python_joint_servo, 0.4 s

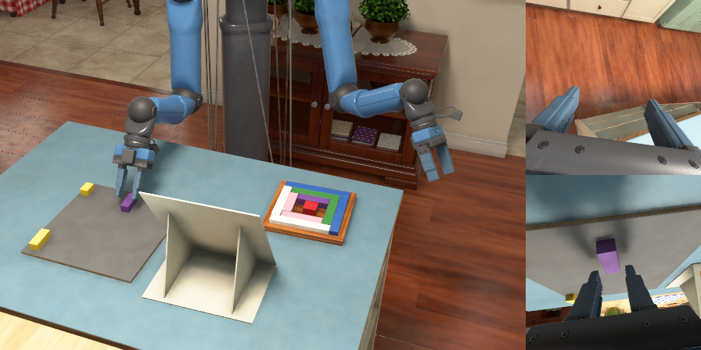R joints 27 -3 121 1 -80 -2, 486 -414 51, 56 -26 -79, 42 91 0, 35. L joints 20 14 110 0 -84 -154, 599 402 106, 60 22 -77, 62 -74 27, 94. Torso joints 612. Base. Camera 1862 -331 1031, -81 16 -56, 18 98 2
right.servo_j([0.466, -0.057, 2.112, 0.021, -1.395, -0.032])
right.gripper.move(0.035)
left.servo_j([0.343, 0.243, 1.913, -0.006, -1.459, -2.693])
left.gripper.move(0.094)
torso.move(0.612)
base.move(0.000, 0.000, 0.000)

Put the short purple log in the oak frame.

right.servo_j([0.461, -0.064, 2.091, 0.013, -1.366, -0.021])
